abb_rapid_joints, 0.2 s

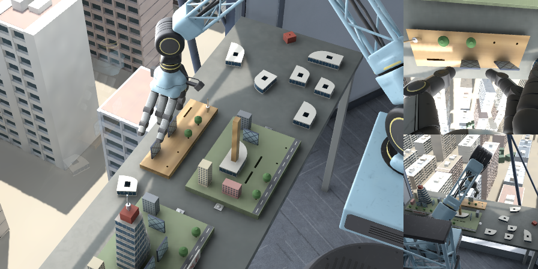R joints 32 51 40 98 -40 46 -61, 754 -48 100, 0 4 -100, 6 100 4, 63, tips 0 -45 176, 30 123 159, 0 42 178, -30 125 157. Torso joints 499. Base. Camera 99 1195 1466, 28 -63 -72, -91 -41 0
MoveAbsJ [32.5,51.0,39.7,98.0,-39.9,46.2,-61.1], vmax, fine, tool0;
g_MoveTo 63.2;
Set_thumb [0.0,-44.5,175.7];
Set_index [30.3,122.9,158.6];
Set_middle [0.0,41.9,178.1];
Set_ring [-30.3,124.7,156.7];
Set_torso [498.5];
Set_base [0.0,0.0,0.0];

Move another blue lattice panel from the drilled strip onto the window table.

MoveAbsJ [32.0,51.7,39.0,98.0,-40.4,45.3,-60.8], vmax, fine, tool0;
g_MoveTo 63.4;
Set_thumb [0.0,-45.0,175.8];
Set_index [30.3,125.0,156.7];
Set_middle [0.0,42.2,178.0];
Set_ring [-30.3,125.0,156.8];
Set_base [-0.1,0.0,0.0];
